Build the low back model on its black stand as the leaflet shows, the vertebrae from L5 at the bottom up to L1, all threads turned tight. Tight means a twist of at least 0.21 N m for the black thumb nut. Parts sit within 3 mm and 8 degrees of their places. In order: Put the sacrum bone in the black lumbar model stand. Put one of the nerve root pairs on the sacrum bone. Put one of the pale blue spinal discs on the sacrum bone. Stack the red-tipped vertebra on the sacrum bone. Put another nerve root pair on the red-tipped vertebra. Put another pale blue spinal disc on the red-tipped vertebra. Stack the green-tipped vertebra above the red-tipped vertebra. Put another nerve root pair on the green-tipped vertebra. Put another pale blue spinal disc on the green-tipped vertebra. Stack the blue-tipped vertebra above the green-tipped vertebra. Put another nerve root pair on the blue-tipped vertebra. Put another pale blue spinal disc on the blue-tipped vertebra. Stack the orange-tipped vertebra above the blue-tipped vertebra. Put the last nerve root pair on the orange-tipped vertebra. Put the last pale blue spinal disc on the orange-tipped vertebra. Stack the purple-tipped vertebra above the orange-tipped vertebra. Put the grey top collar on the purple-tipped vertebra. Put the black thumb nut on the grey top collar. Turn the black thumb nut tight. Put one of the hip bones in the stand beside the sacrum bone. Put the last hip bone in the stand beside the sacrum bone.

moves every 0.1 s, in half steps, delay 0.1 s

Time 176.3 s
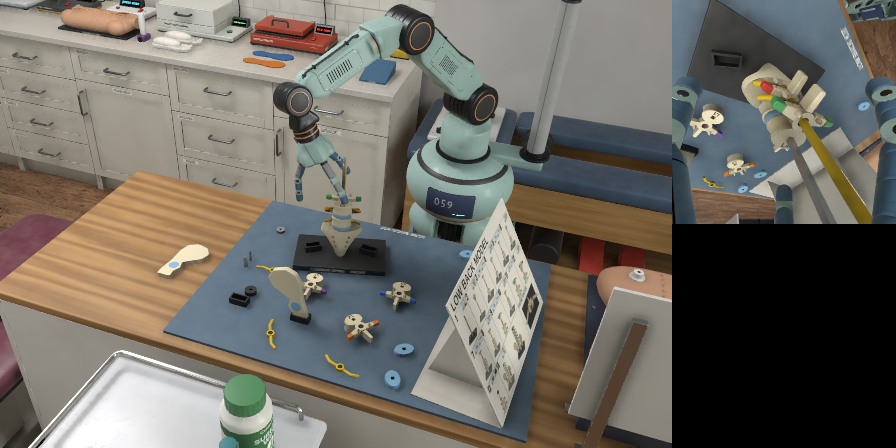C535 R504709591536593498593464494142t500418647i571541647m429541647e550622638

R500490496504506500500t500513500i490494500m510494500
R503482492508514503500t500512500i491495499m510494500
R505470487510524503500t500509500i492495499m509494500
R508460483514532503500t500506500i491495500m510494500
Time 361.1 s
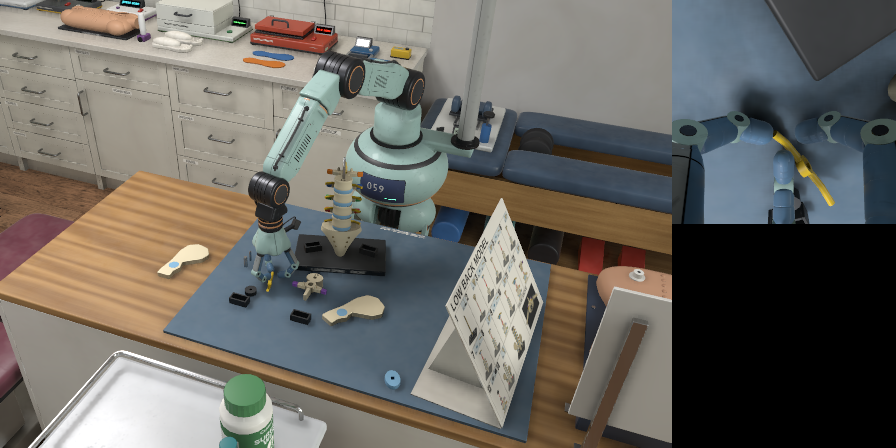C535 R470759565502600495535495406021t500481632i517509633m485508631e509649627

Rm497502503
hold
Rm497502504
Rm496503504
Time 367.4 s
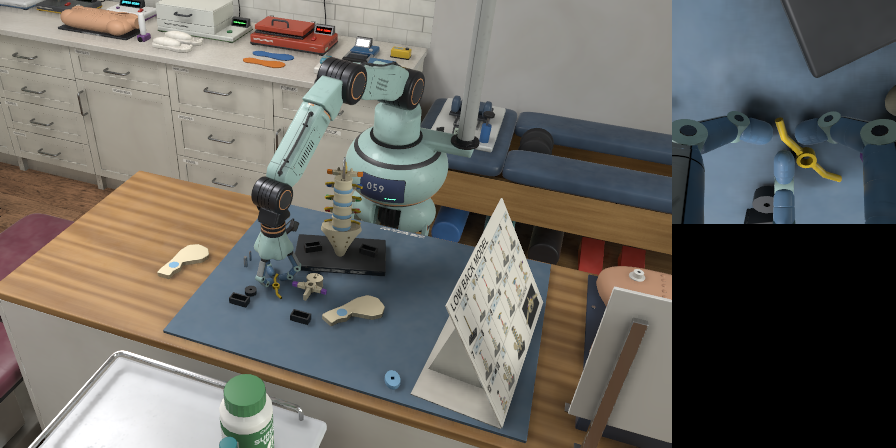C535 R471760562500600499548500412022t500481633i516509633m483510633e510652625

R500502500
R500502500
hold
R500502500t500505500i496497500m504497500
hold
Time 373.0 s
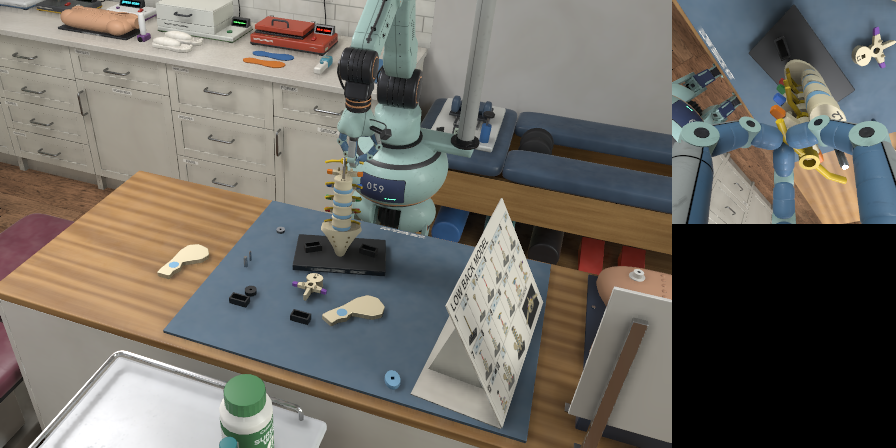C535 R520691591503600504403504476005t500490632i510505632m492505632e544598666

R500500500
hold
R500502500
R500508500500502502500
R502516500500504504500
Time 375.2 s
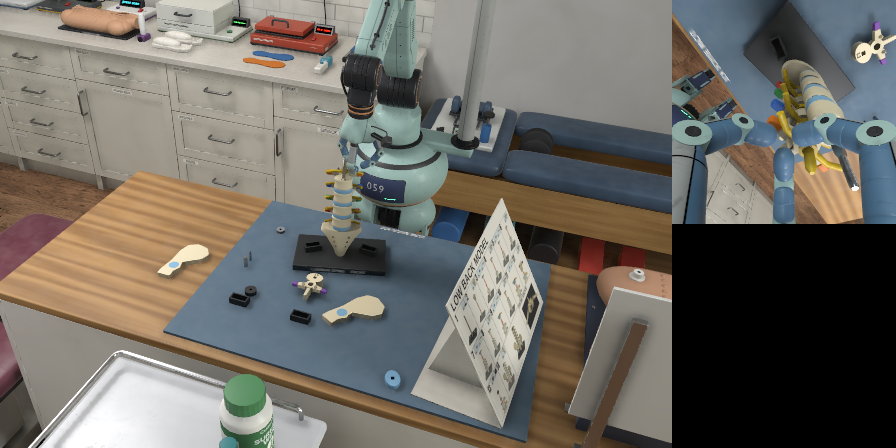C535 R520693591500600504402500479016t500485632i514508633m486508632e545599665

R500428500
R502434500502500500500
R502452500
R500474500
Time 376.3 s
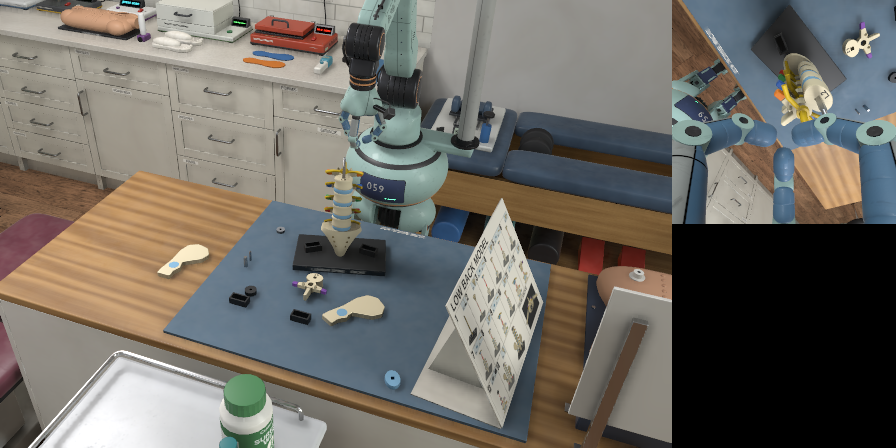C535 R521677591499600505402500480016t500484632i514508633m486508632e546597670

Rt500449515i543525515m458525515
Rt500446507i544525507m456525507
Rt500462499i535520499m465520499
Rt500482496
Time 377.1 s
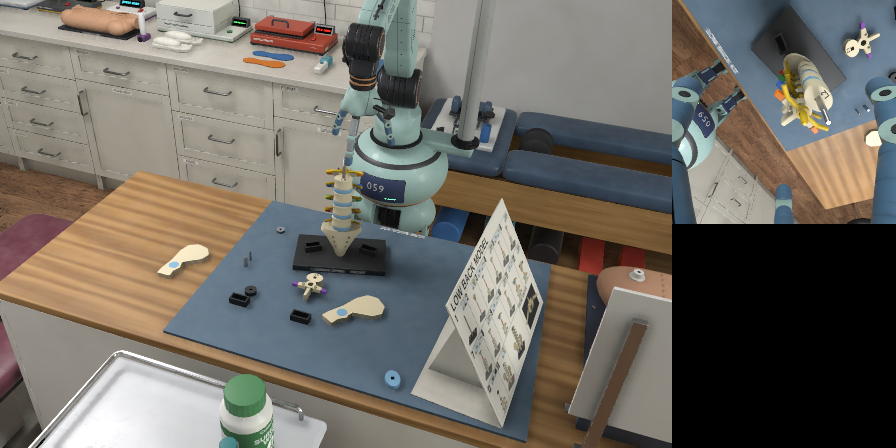C535 R521677591499600505402500480142t500418647i571541647m429541647e546597670

R498508486499486506500t500513500i490494499m510494499
R497518470499470510500t500512500i491495500
R499530452498452516500t500509500i491494500m509495500
R501538438498438520500t500506500i490494500m510494500
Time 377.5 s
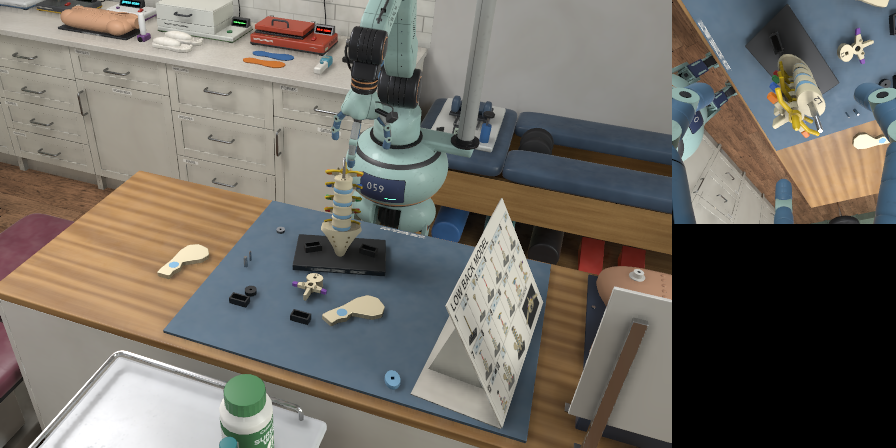C535 R520679588495600504405496469126t500430647i561536647m438535647e546598667

R500542426499428524500t500505500i490494500m511494500
R500540422499424526500t500505500i490495500m510495500
R501540418501422524500t500506500i490494500m510494500
R501538416503422525500t500507500i490494500m510494500
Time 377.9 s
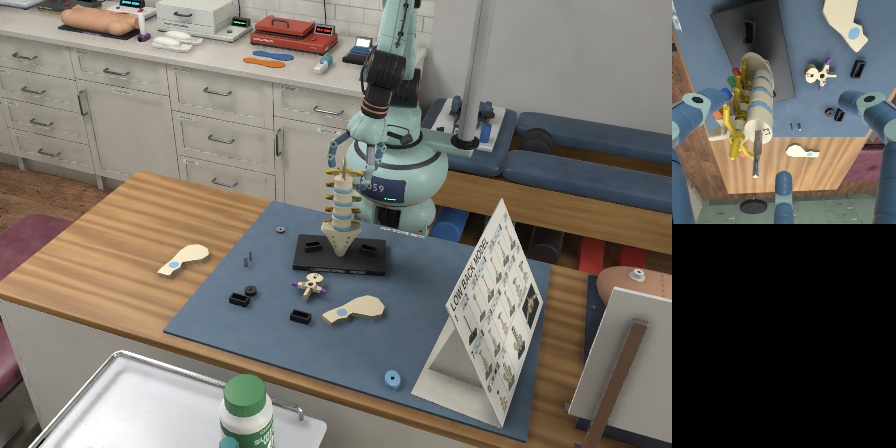C535 R519688573478597497435483426103t500437647i550529647m450529647e547602657

R499538413503422526500t500508500i490494500m510494500
R497538413505424527500t500509500i490494500m510494500
R497538413507426529500t500509500i490495500m510495500
R495540413507426529500t500508500i495497500m505498500
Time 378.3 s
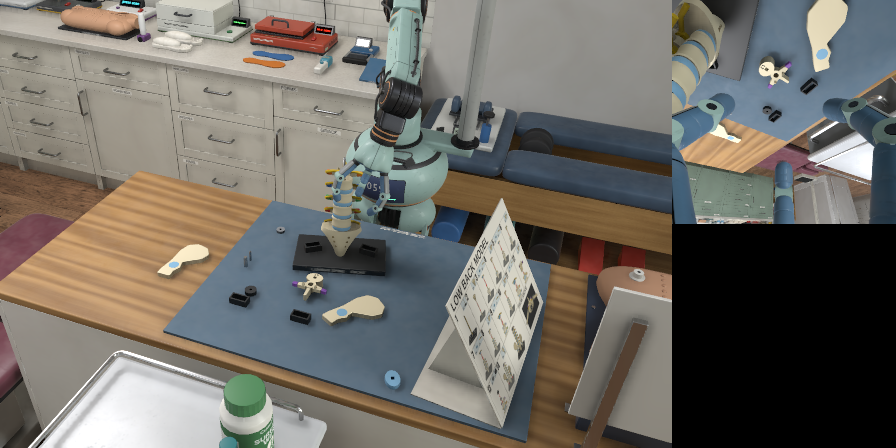C535 R519696554465593485490480403079t500447647i538522647m462522647e549609645

R495540413509424531500t500511500i496498500m504498500
R493540415510426533500i499499500m501499500
R497542417512426534500t500503499i494496499m506496499
R501542420512428534500t500505500i499500500m501499500
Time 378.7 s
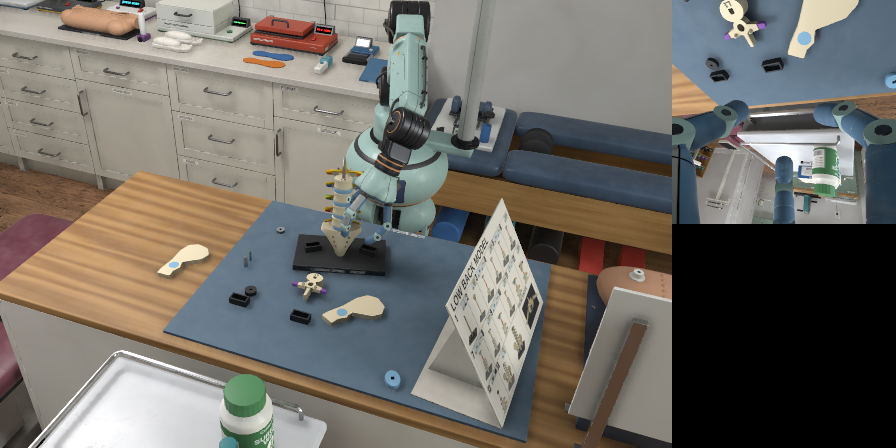C535 R518704535458586470546492412062t500459647i532519647m468519647e550619634

R507544420512428536500t500504499i496498499m504498499
R510546425514428538500t500504500i502501500m498501500
R514546429514430538500t500501500
R515544437512436536500
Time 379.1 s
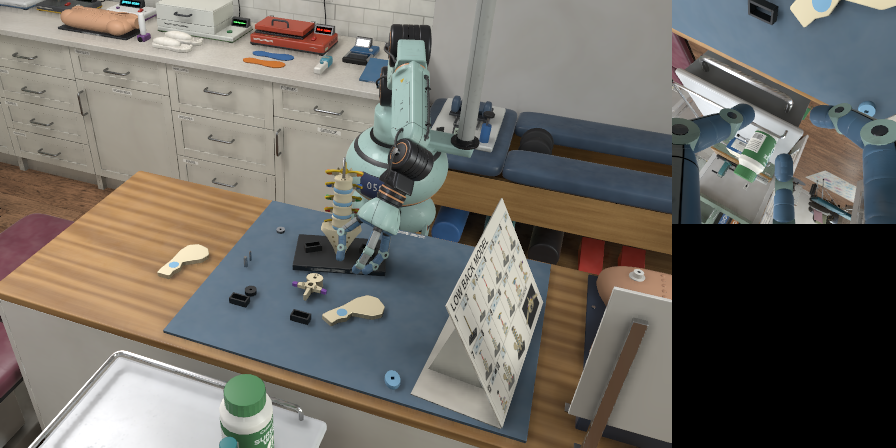C535 R519714517456579457584518449054t500463646i529517646m471517646e551630624

R510530461508458523500
hold
R500498500498498502500
hold
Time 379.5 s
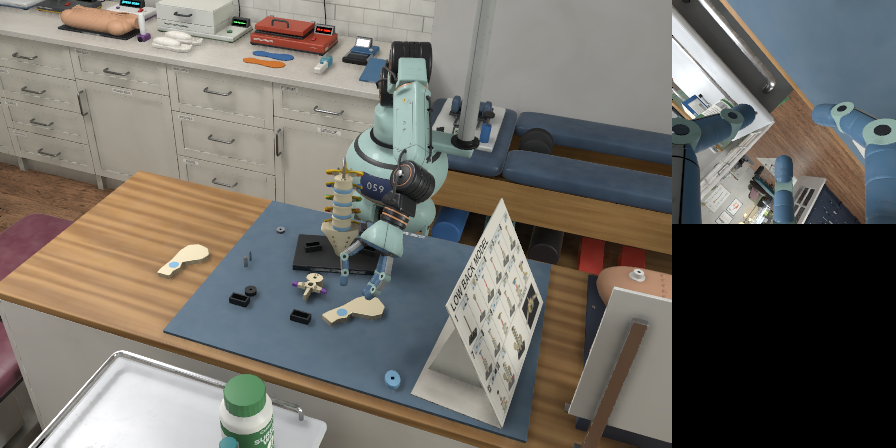C535 R521720508458575448591536478057t500463647i531518646m469518646e551637620

hold
R509522475506472517500
R521546450512444534500
R531560441516434542500
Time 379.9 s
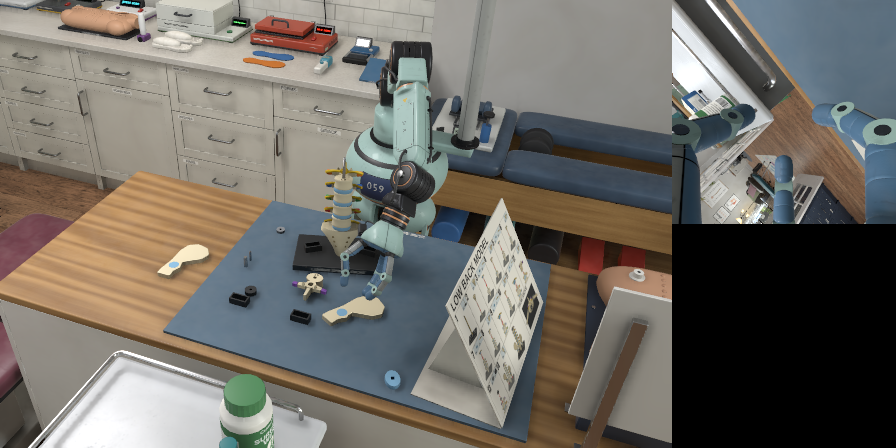C535 R522721507459573446590540485057t500463647i531518646m469518646e551638619

R534556445513434544500
R537556452513434544500
R539560456513434546500
R540560462511436543500
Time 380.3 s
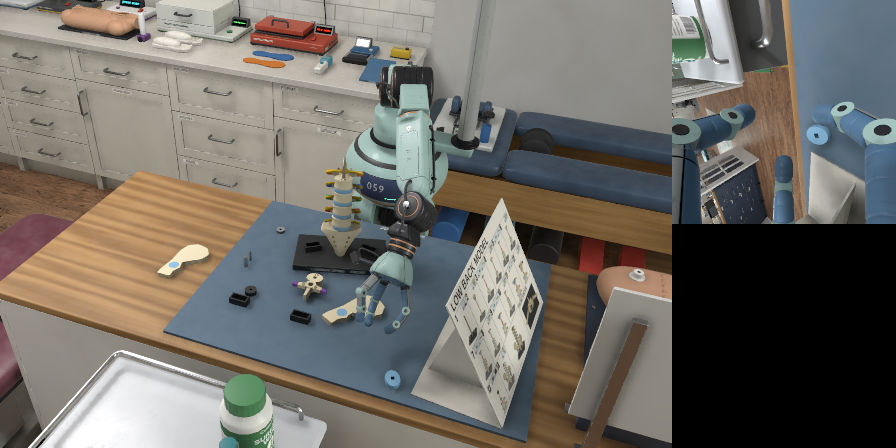C535 R529734495466568435569565533057t500463647i531518646m469518646e553651613

R542558466510440541500
R535546476507452533500
R524534484504466523500
R511516491501482512500
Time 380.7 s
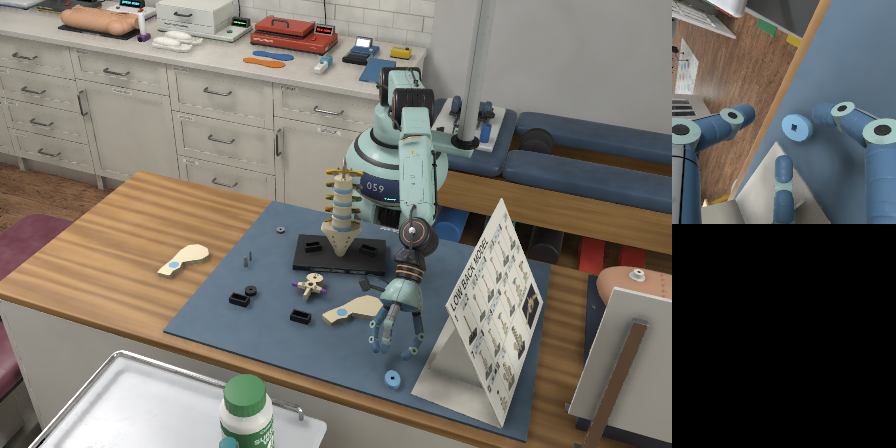C535 R538746488475565428527576559057t500463647i531518646m469518646e554663609

R504506496
hold
R500500500
R498502498
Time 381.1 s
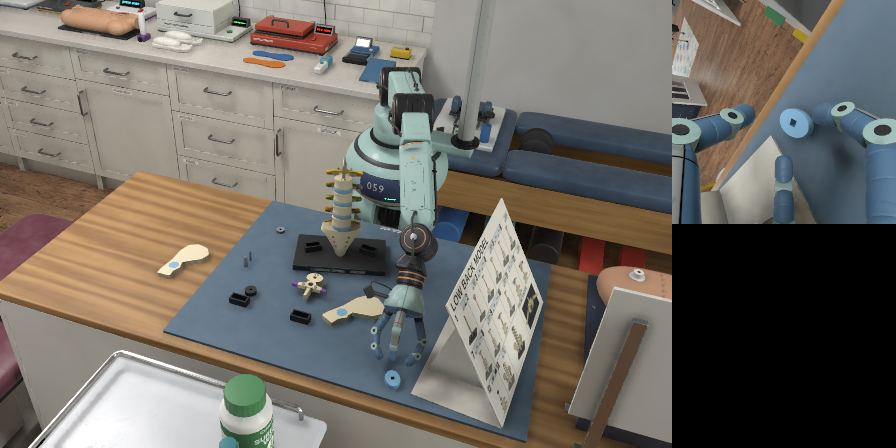C535 R540748487478564427518577561057t500463647i531518646m469518646e554665608

R499510490500498500500
R502520480
R503524476
R501524476500498500500
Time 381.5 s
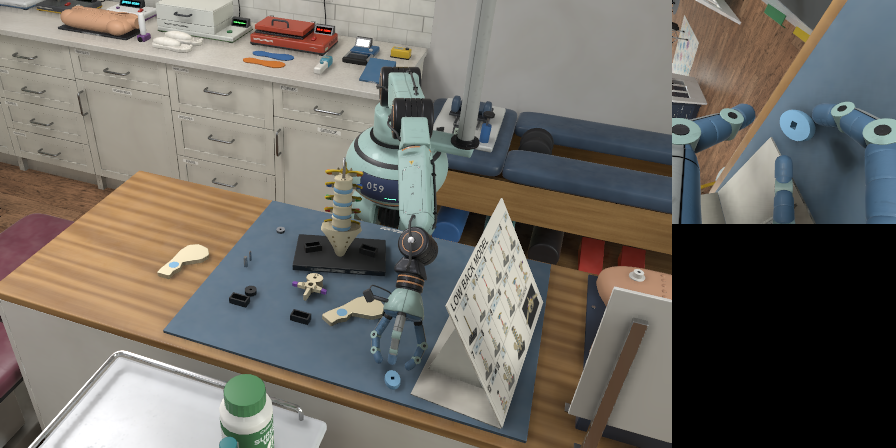C535 R540750485478564426518577562057t500463647i531518646m469518646e554669608

R496520477
R494516481
R497508490
hold
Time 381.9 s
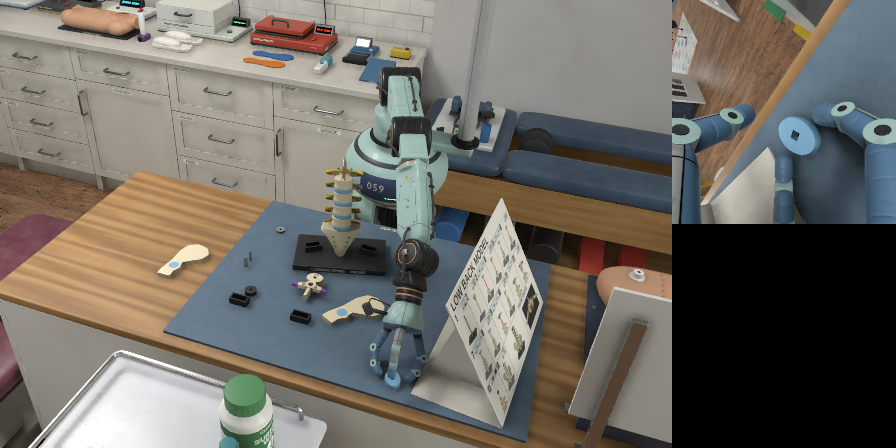C535 R539754480479564426517577562057t500463647i531518646m469518646e554681606

hold
Ri500501500
Rm500501501
R500502498t500506500i495498500m505498500
Rt500512500i490495500m510495500
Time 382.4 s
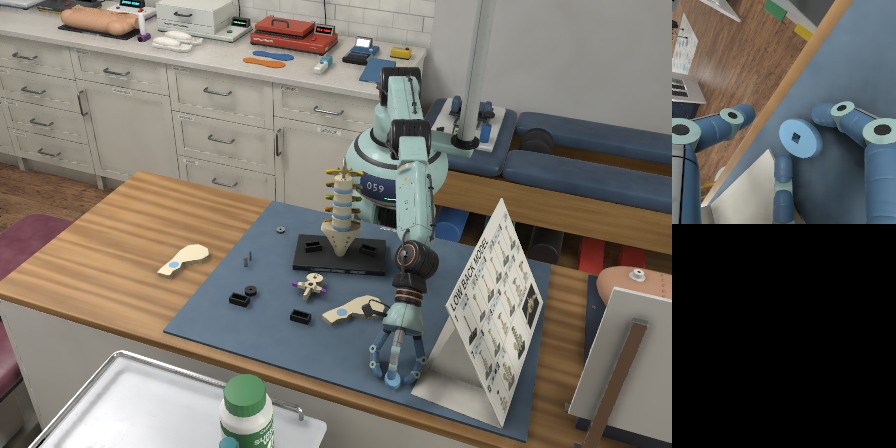C535 R539754480479564426517577562057t500463647i532517646m469517646e554681606

Rt500512500i490495500m511495500
Rt500510500i490495500m510495500
Rt500502499i496498499m503498499
R500500500t500503498i493496497m507497497
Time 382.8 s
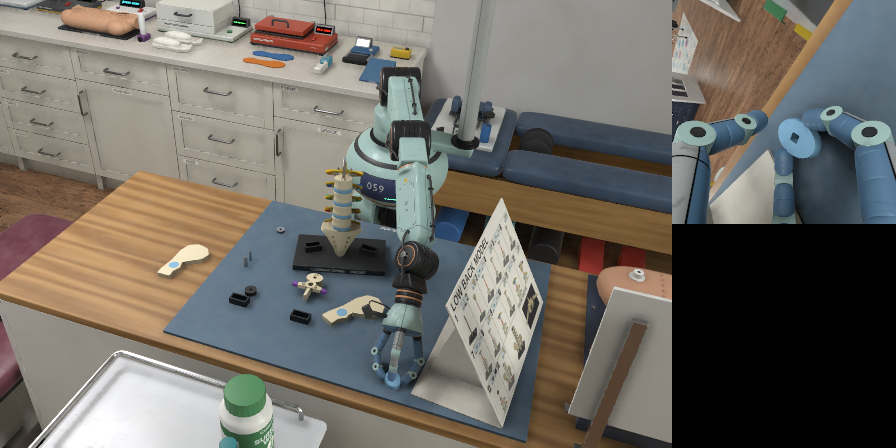C535 R539755479479564426517577562035t500476647i523513647m477513647e554682606

Rt500502498i493497496m507497496
hold
hold
hold
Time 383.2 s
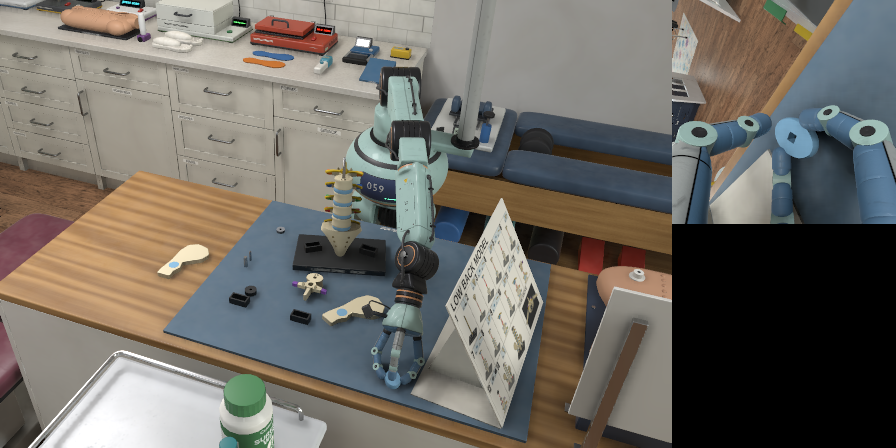C535 R539755479479564426517577562031t500479645i523510646m477510646e554682606

hold
hold
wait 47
R500480500
R502460504
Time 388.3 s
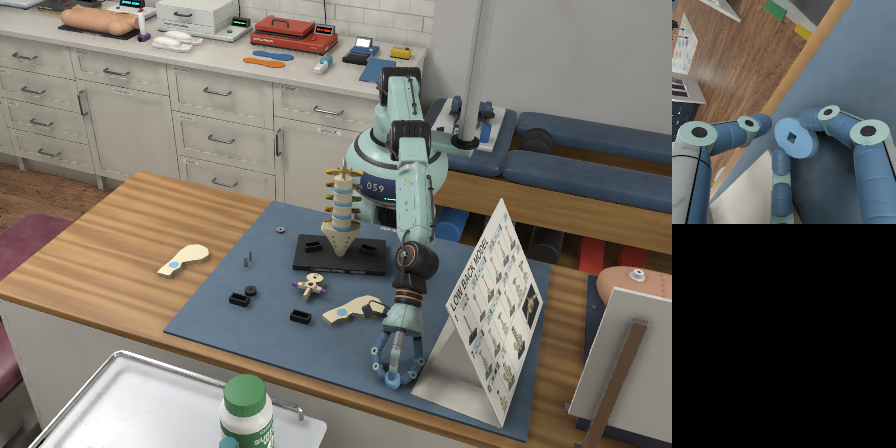C535 R539755479479564426517577562031t500479645i523511645m477510646e554682606

R510450523506504501500
R519454548512508503500
R530464578511512507500
R537480601511514509500
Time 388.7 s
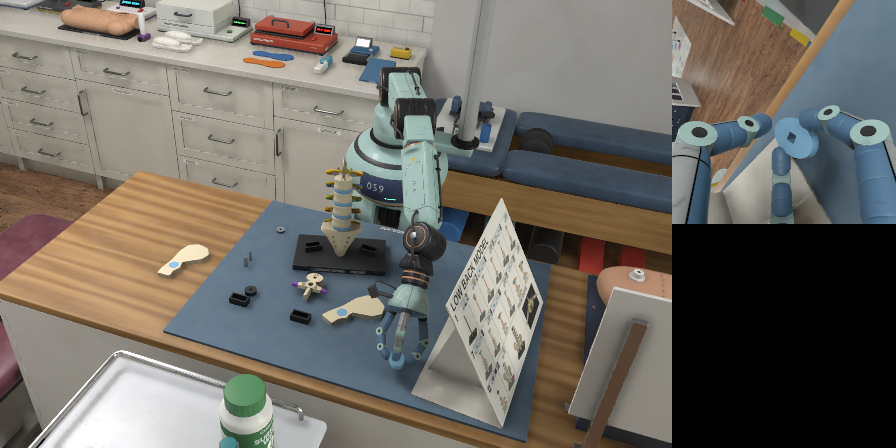C535 R542744486475567430519574564031t500479645i523510645m477510646e556668608

R540486613507512511500
R540492615501508510500
R546500614495502506500
R553508608494496501500
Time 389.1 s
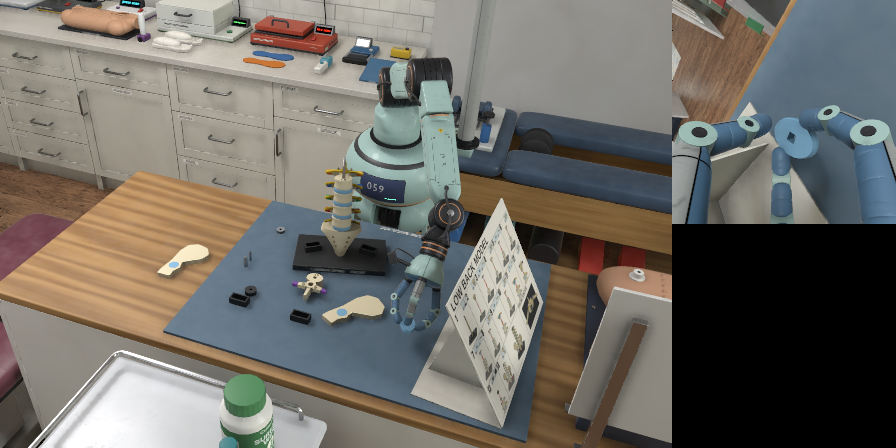C535 R550742510466566433518574565031t500479645i523510645m477510646e563645615

R561514603492490495500
R562516593493488489500
R554516574495488487500
R539512550497490490500
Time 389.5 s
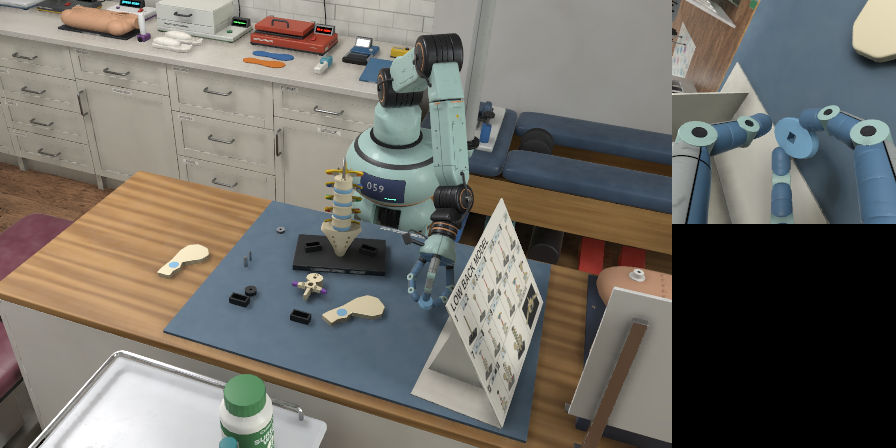C535 R563744531474564427517577561031t500479645i523510645m477510646e568633623

R521508526501494494500
R507502509
hold
hold
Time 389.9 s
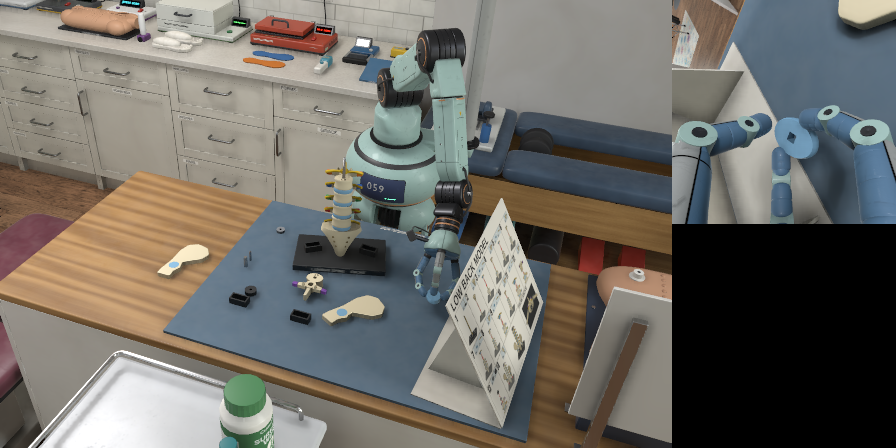C535 R567746536479564426518577562031t500479645i523510645m477510646e569630625

hold
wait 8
R500522498
R500542498
R500544500
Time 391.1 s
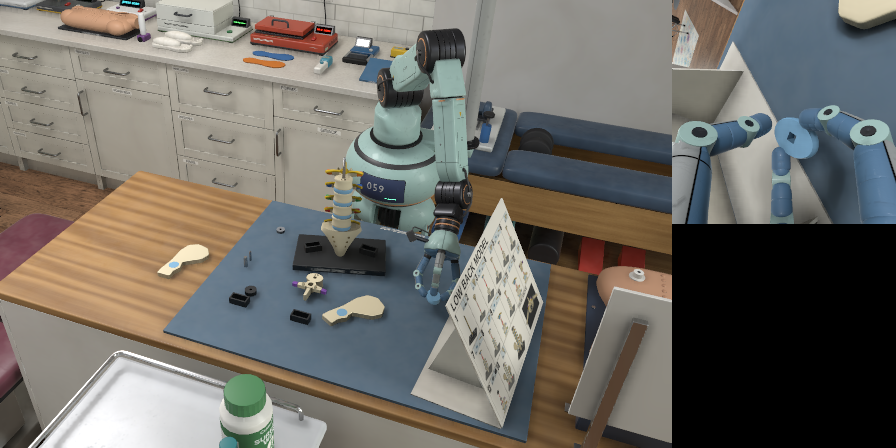C535 R567747536479564426518577562031t500479645i523510645m477510646e569632624

R500530500498500500500
R500516500
hold
Rt500497501i497500499m504501499
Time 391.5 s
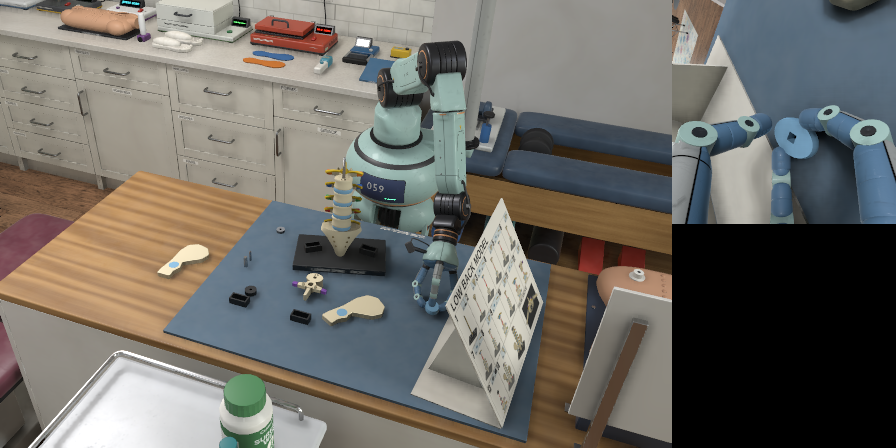C535 R567754536479564426518577561031t500479645i523510645m477510646e570637621

R500500500t500492501i502504500m498504500
Rt500489502i505506501m495506501
Rt500491501i505505501m494506501
Rt500495501i504503501
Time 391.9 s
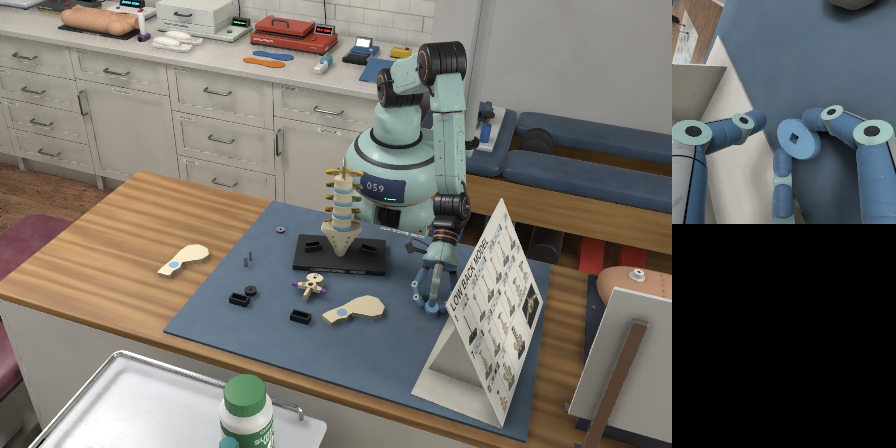C535 R567754536479564426518577561040t500472646i525514646m475513646e570637621

Rm498502500
hold
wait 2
R504486517500502500500
R503470528498506498500
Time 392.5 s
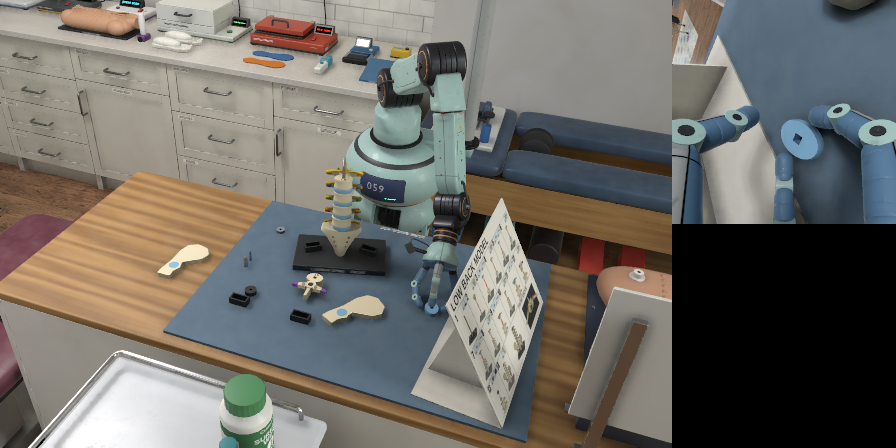C535 R567754536479564426518577561050t500467647i528517647m472517646e570637621

R487458525491524487500
R467458508487546474500t500494500i505503500m495503500
R449464490482560466500t500490500i509505500m491505500
R438472481476570461500t500491500
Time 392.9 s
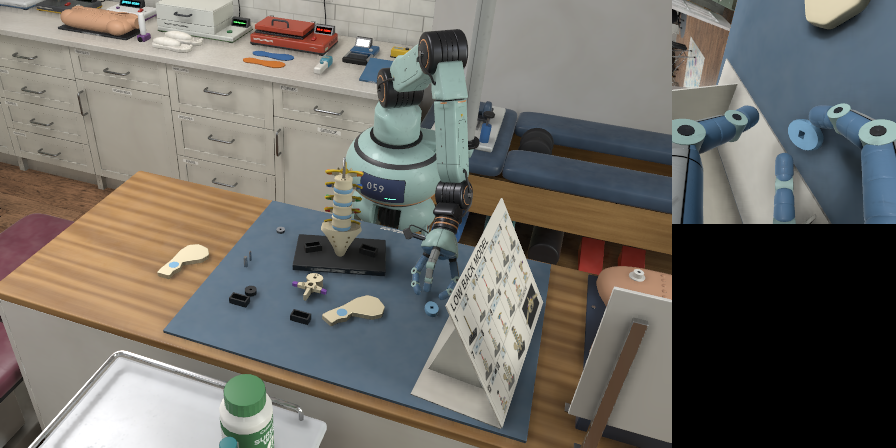C535 R564746540472562427535578552053t500466647i529517647m471517646e570631625

R437478483472574461500
R441480490472574461500
R444484496472574461500
R448488500470572461500
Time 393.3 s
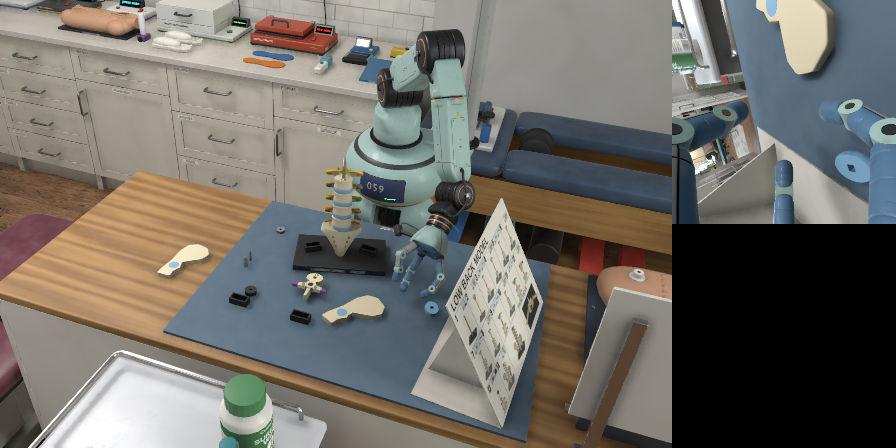C535 R550741537452560436574567507070t500457647i537521647m463522646e569631624

R455492505470572461500
R461494510472572461500
R466496512472572463500
R472498515472572463500
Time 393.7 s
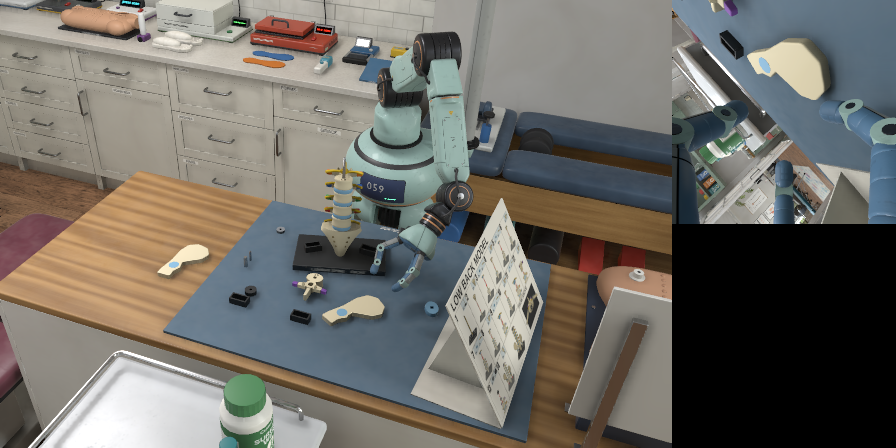C535 R540739539440564452579538451070t500457647i537522647m463522646e567632623

R482502516472574463500
R490504517472576463500
R498506516472574463500
R506506515474574463500
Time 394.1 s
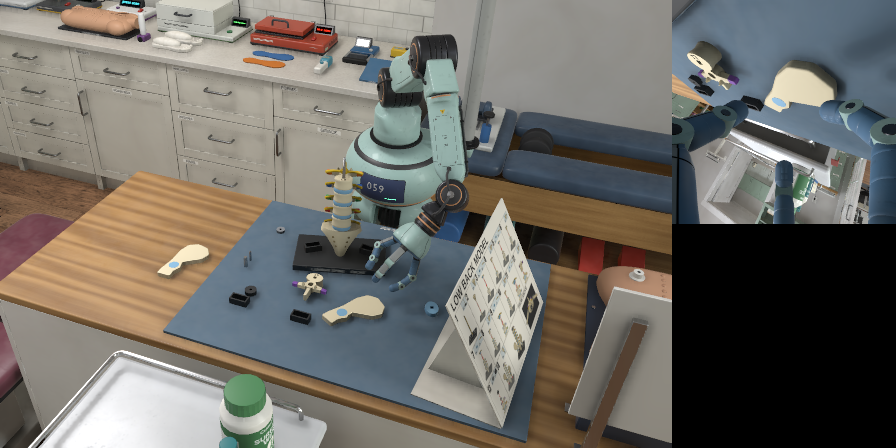C535 R535739543438573472544504410070t500457647i537522647m463522646e565633622

R517506514476576463500
R521508510480570466500
R513506505486544478500
R504502502495516491500
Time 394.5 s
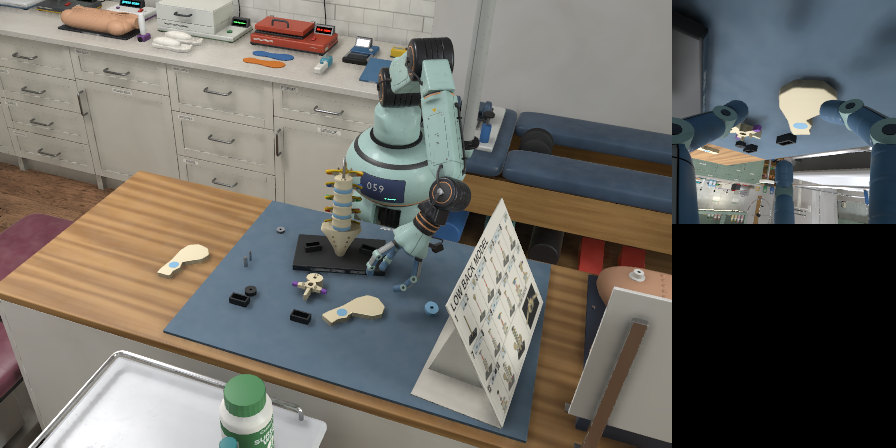C535 R539741546448585490489481402070t500457647i537522647m463522646e563635621

hold
hold
R518504500492532483500
R538508500484564466500
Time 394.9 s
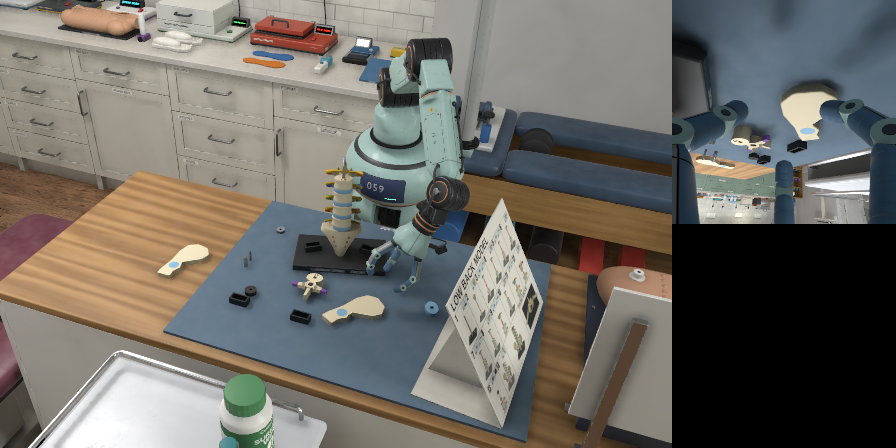C535 R539741546451587491481479404070t500457647i537522647m463522646e562635621

R549510495482578460500
R553510490486578460500
R560512482489580457500
R563512479491578457500
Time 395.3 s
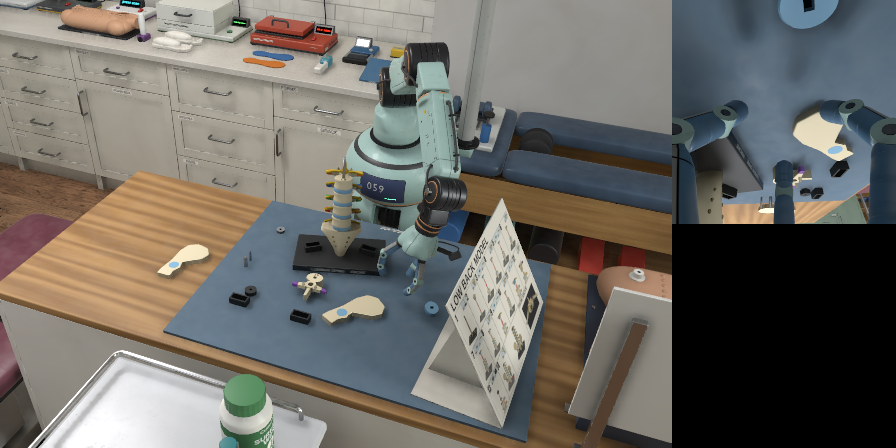C535 R550743546473596501430481431070t500457647i537522647m463522646e560638619

R565508473493578457500
R562504468497574457500
R551502471498560464500
R537500478499542474500
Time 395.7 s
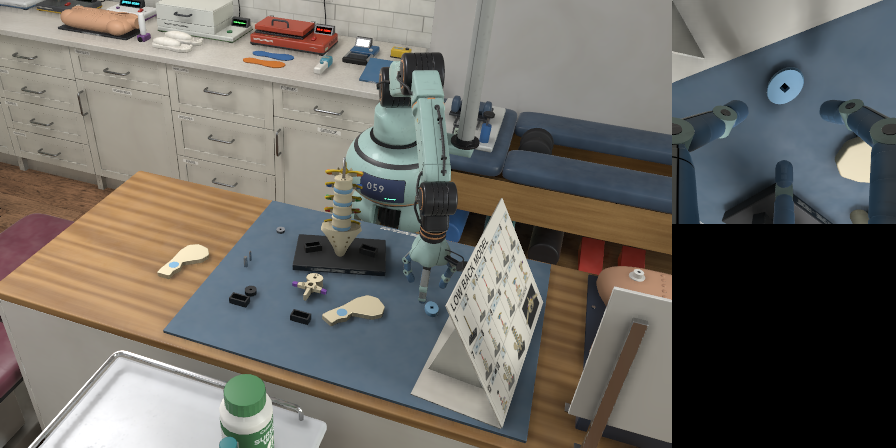C535 R564745540505600502402505482070t500457647i537522647m463522646e558643616

R519498488500522486500
hold
R500500500500500498500
hold
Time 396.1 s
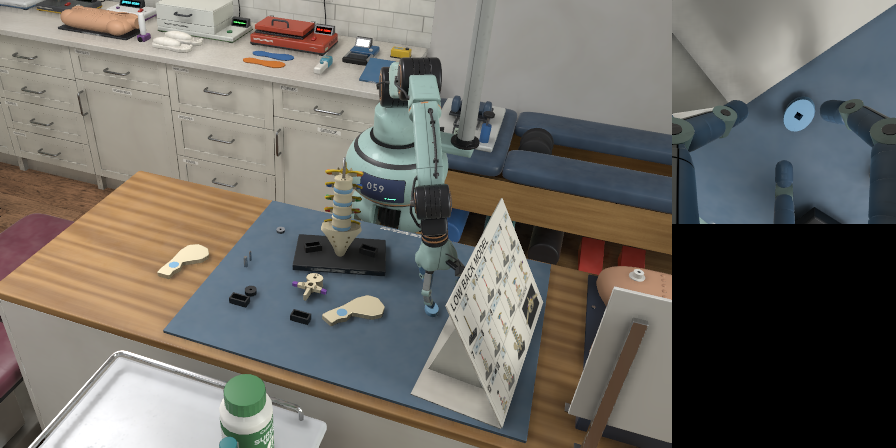C535 R569745537517599499401517502070t500457647i537522647m463522646e557645615

R500504500
R502516498
R504530496
R505536494
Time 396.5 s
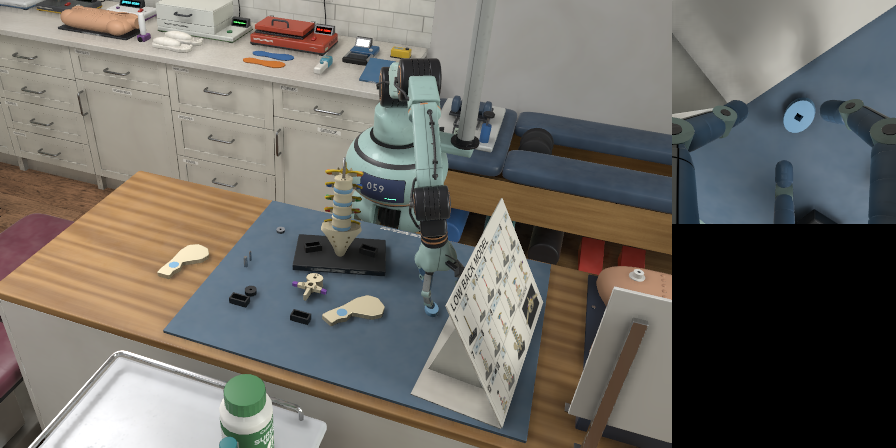C535 R570747537517598499402517501070t500457647i537522647m463522646e557646615

R504536496500498500500
R506532499
R506526501
R502514500
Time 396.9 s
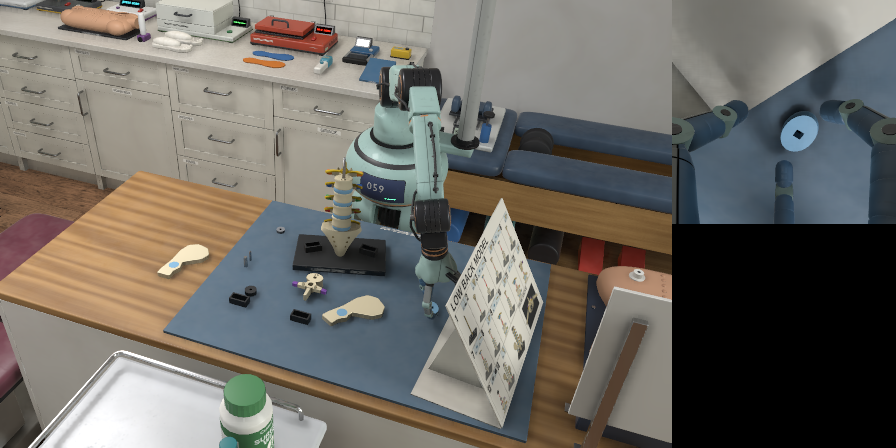C535 R571754536517598500402517501070t500457647i537522647m463522646e557651613

hold
R500500500
Rt500512500i490494500m510494500
hold
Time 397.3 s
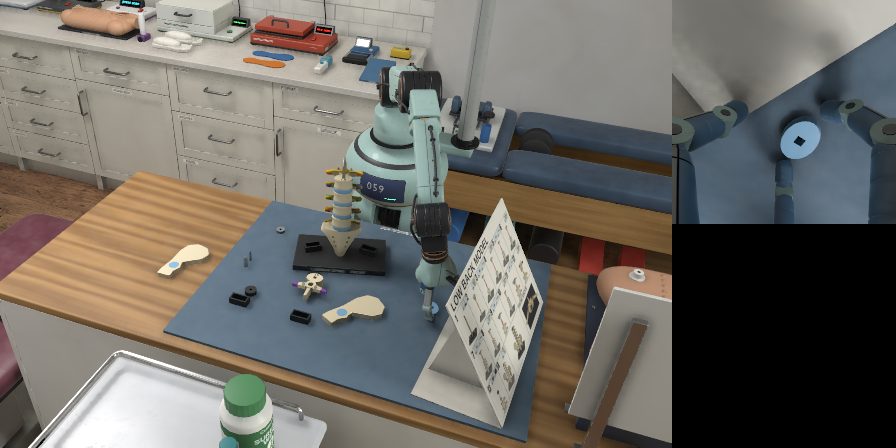C535 R571756536517598500402517501070t500458647i537521647m463522646e558652612

Rt500513500i490494500m510494500
Rt500506500i495497500m504498500
Rt500501499i497499499m502499499
Rt500502499i493497498m506497498
